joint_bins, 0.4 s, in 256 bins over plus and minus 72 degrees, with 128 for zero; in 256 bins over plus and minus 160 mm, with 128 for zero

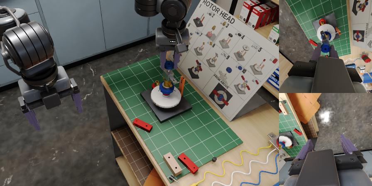R joints -17 7 -18 119 7 -101 12, 313 -168 1127, 0 0 -100, 0 -100 0, 94. L joints -25 10 -26 116 68 -88 108, 233 208 1063, 0 -1 -100, 51 86 -1, 30. Torso joints 785. Base. Camera 728 -167 1619, -58 31 -75, 48 88 0

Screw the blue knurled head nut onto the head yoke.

128 128 128 128 128 128 128 255 128 127 128 128 128 129 127 1 128 128 128 128
